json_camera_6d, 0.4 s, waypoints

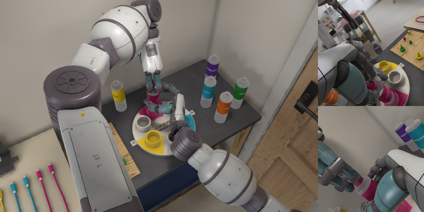R -15 -41 1044, -78 -36 52, 61 -64 47, 62, tips 22 16 153, 34 99 154, 9 99 155. L -30 -86 997, 1 59 81, -27 -77 57, 35, tips 21 -30 153, 33 -86 155, 9 -86 154. Base. Camera 1757, -1 -59 -81
{"right": {"position": [-0.015, -0.041, 1.044], "rotation": [-0.168, -0.677, -0.716, 0.607, -0.644, 0.466], "gripper": 0.062, "thumb": [0.022, 0.016, 0.153], "index": [0.034, 0.099, 0.154], "middle": [0.009, 0.099, 0.155]}, "left": {"position": [-0.030, -0.086, 0.997], "rotation": [-0.964, 0.222, -0.147, -0.266, -0.775, 0.573], "gripper": 0.035, "thumb": [0.021, -0.030, 0.153], "index": [0.033, -0.086, 0.155], "middle": [0.009, -0.086, 0.154]}, "base": [0.000, 0.000, 0.000]}

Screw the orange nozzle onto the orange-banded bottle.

{"right": {"position": [0.099, 0.022, 0.998], "rotation": [-0.160, -0.689, -0.707, 0.663, -0.605, 0.440], "gripper": 0.063, "thumb": [0.022, 0.016, 0.153], "index": [0.034, 0.100, 0.154], "middle": [0.009, 0.099, 0.155]}, "left": {"position": [-0.061, -0.072, 0.932], "rotation": [-0.741, 0.543, -0.395, -0.672, -0.590, 0.448], "gripper": 0.035, "thumb": [0.022, -0.030, 0.154], "index": [0.034, -0.087, 0.155], "middle": [0.009, -0.086, 0.154]}, "base": [0.000, 0.000, 0.000]}
